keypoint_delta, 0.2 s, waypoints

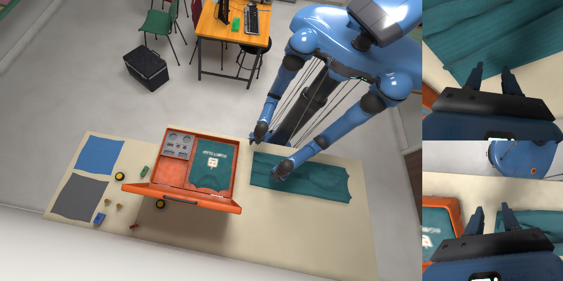R 375 1297 612, 3 100 0, 100 -3 7, 40. L 487 1294 361, 3 100 -2, 71 -4 -70, 42. Base. Camera 1377, 5 90 43, 100 -5 0

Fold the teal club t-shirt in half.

R506503488501500502501499494 L471503495507500506496501493 B500500500
